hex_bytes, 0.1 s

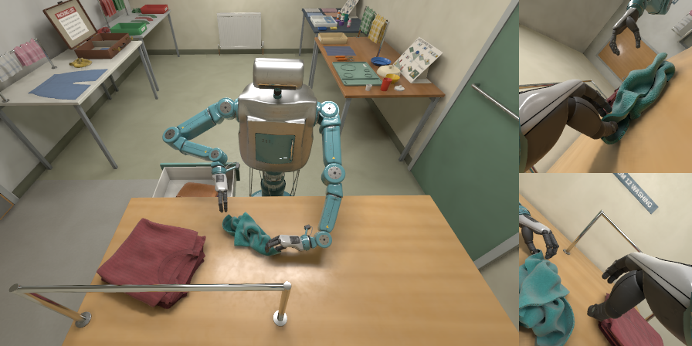R -157 836 613, 5 87 -49, 9 -49 -86, 60, tips 15 9 125, 21 84 125, 4 85 125. L 43 958 471, -71 69 -9, 69 72 9, 21, tips 15 -30 124, 21 -65 125, 4 -66 125. Base. Camera 1793, 0 72 70, 100 1 0

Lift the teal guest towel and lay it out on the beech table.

8008008008008008005F3800800800800800800800800800800800800800800800D818027EF7FF80081180080080E800800800800
